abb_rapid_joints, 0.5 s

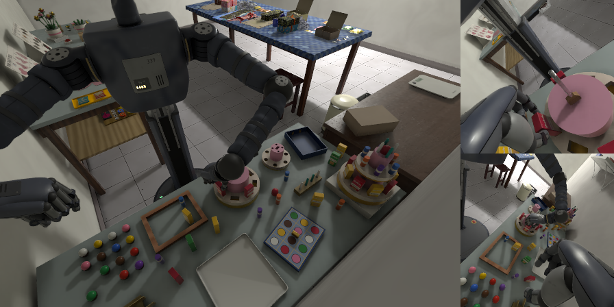R joints 76 44 -49 76 108 -105 -64, 541 -250 353, 0 0 -100, -21 98 0, 25, tips 15 19 125, 15 74 125, 6 43 74, -10 40 66, -21 39 59. L joints 72 31 -92 87 109 -88 -110, 429 120 99, 3 0 -100, 95 30 3, 16, tips 15 -25 124, 15 -67 125, 7 -45 63, -10 -43 56, -22 -42 51. Torso joints 760. Base. Camera 876 16 740, -65 22 -73, 38 93 -5
T_ROB_R: MoveAbsJ [76.0,44.0,-48.8,76.1,108.3,-104.8,-64.3], vmax, fine, tool0;
T_ROB_R: g_MoveTo 24.8;
T_ROB_R: Set_thumb [15.0,19.0,124.6];
T_ROB_R: Set_index [15.3,74.2,125.5];
T_ROB_R: Set_middle [6.2,43.3,73.8];
T_ROB_R: Set_ring [-9.9,40.1,65.9];
T_ROB_R: Set_little [-21.5,39.4,59.4];
T_ROB_L: MoveAbsJ [71.7,31.4,-92.1,86.9,108.7,-88.1,-109.9], vmax, fine, tool0;
T_ROB_L: g_MoveTo 15.6;
T_ROB_L: Set_thumb [15.4,-25.3,123.9];
T_ROB_L: Set_index [14.9,-66.9,125.1];
T_ROB_L: Set_middle [6.6,-45.0,62.5];
T_ROB_L: Set_ring [-10.0,-43.2,55.7];
T_ROB_L: Set_little [-22.0,-42.1,50.6];
Set_torso [760.1];
Set_base [0.0,0.0,0.0];

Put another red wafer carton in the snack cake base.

T_ROB_R: MoveAbsJ [75.9,44.0,-48.8,76.1,108.3,-104.7,-64.3], vmax, fine, tool0;
T_ROB_R: g_MoveTo 25.0;
T_ROB_R: Set_thumb [15.2,18.7,124.6];
T_ROB_R: Set_index [15.3,74.8,125.5];
T_ROB_R: Set_middle [6.2,43.7,73.7];
T_ROB_R: Set_ring [-9.9,40.0,65.1];
T_ROB_R: Set_little [-21.2,39.4,58.8];
T_ROB_L: MoveAbsJ [70.2,33.3,-90.8,86.0,110.1,-87.5,-114.3], vmax, fine, tool0;
T_ROB_L: g_MoveTo 0.1;
T_ROB_L: Set_thumb [16.4,-38.1,120.9];
T_ROB_L: Set_index [16.9,-55.8,122.5];
T_ROB_L: Set_ring [-10.4,-42.6,55.9];
T_ROB_L: Set_little [-21.4,-41.7,50.9];
